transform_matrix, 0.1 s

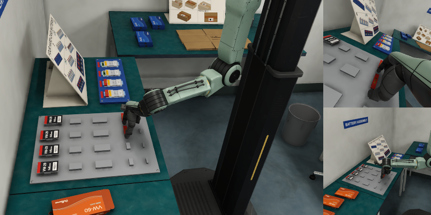R 462 14 28, 27 0 -96, -2 -100 0, 43, tips 19 14 149, 19 98 150, 8 53 89, -13 49 80. Base. Camera 628 1054 911, -23 -77 -59, -97 21 9
matrix: 0.964 -0.016 0.265 0.462 -0.015 -1.000 -0.003 0.014 0.265 -0.001 -0.964 0.028; gripper: 0.043; thumb: 0.019 0.014 0.149; index: 0.019 0.098 0.150; middle: 0.008 0.053 0.089; ring: -0.013 0.049 0.080
base: 0.000 0.000 0.000

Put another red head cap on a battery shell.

matrix: 0.964 -0.016 0.266 0.462 -0.015 -1.000 -0.003 0.014 0.266 -0.001 -0.964 0.021; thumb: 0.019 0.014 0.148; index: 0.019 0.099 0.150; middle: 0.008 0.052 0.090
